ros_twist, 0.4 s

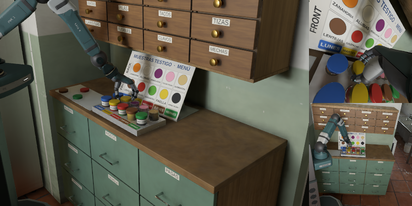R 539 322 919, 1 1 -100, 84 54 1, 50, tips 15 14 124, 22 78 125, 3 79 125. Base. Camera 1117 -1047 1500, -28 88 -38, 95 30 0

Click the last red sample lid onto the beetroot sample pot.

twist: {linear: {x: -0.003, y: 0.002, z: 0.024}, angular: {x: 0.00, y: 0.00, z: 0.00}}
gripper: {position: 0.055}
thumb: {thumb_x: 0.000, thumb_y: 0.002, thumb_z: 0.000}
index: {index_x: -0.003, index_y: 0.003, index_z: 0.000}
middle: {middle_x: 0.003, middle_y: 0.003, middle_z: 0.000}
cmd_vel: {linear: {x: 0.000, y: 0.000}, angular: {z: 0.000}}
